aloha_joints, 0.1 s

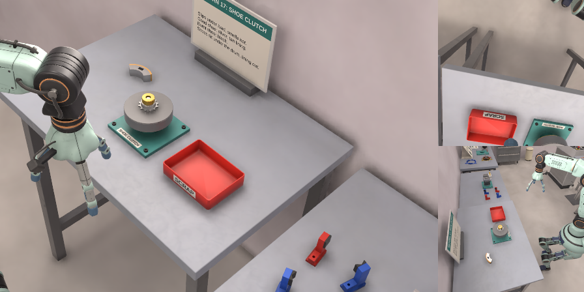R joints 36 3 80 7 88 -126, 361 -234 272, 0 0 -100, 0 100 0, 142, tips 0 -82 147, 71 41 147, -71 41 147. Torso joints 145. Base. Camera 193 -1013 1155, 37 60 -71, 88 -46 6
[0.636, 0.046, 1.400, 0.120, 1.532, -2.202, 1.00, 0.000, -0.082, 0.147, 0.071, 0.041, 0.147, -0.071, 0.041, 0.147, 0.145, 0.000, 0.000, 0.000]

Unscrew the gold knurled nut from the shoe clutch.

[0.632, 0.049, 1.396, 0.118, 1.534, -2.198, 1.00, 0.000, -0.082, 0.147, 0.071, 0.041, 0.147, -0.071, 0.041, 0.147, 0.145, 0.044, 0.010, 0.000]
